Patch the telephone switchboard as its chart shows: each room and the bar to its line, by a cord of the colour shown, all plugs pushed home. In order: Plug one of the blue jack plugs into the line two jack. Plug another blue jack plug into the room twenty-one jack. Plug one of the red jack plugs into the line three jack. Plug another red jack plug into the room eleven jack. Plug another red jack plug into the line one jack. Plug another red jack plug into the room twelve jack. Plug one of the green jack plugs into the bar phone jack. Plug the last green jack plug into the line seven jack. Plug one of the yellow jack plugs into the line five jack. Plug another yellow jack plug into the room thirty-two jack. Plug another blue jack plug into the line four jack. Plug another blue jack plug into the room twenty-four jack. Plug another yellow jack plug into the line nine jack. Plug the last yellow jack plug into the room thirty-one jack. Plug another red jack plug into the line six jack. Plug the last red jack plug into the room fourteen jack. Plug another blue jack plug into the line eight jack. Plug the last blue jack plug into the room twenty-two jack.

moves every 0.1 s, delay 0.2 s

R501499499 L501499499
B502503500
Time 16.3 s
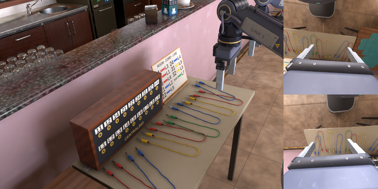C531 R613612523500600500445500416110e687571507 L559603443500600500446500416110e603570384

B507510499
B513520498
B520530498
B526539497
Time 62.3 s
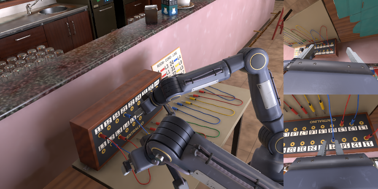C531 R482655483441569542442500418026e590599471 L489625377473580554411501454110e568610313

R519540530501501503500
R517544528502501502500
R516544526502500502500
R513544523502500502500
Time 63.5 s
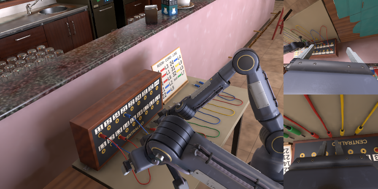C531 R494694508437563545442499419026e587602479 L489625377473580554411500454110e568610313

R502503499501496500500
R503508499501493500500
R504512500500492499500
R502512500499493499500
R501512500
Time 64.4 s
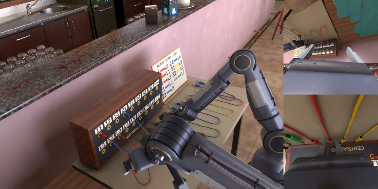C531 R495701508433564538451500413026e587605485 L489625377473580554411500454110e568610313

R501499499500499500474
hold
R501499500
hold
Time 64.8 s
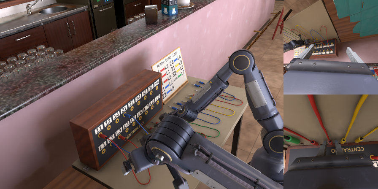C531 R495701508433564537452500413026e587606485 L489625377473580554411500454110e568610313

hold
hold
hold
hold
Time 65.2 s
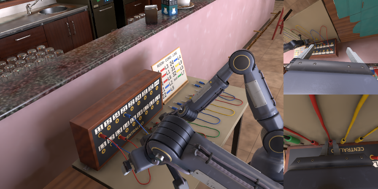C531 R495701508433564537452500412012e587606485 L489625377473580553411500454110e568610313

R504489498
R505477495500501501500
R503463488
R498454483501502500500
R491449479
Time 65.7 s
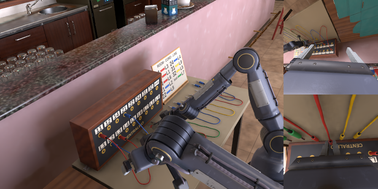C531 R496695506433564538451500413012e590603483 L489625377473580553411500454110e568610313

R487449476500502500500
R485450474
R484451473500502500500
R482455471500502500500
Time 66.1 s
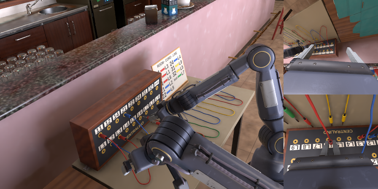C531 R492675497434563540449500414012e597597473 L489625377473580553411500454110e568610313

R478458467500502500500
R473469464
R468479459500501500500
R465490458500502500500
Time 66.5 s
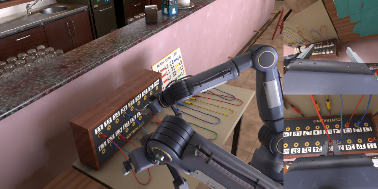C531 R484656484435564541447500415012e598596470 L489625377473580553411500454110e568610313

R463495456
R463498458500501501500
R463498458500501501500
R463498457500502501500
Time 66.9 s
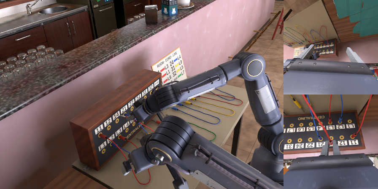C531 R470653465436564542445501417012e583599462 L489625377473580553411500454110e568610313

R464499458
R469508463500501501500
R475519471
R485533483
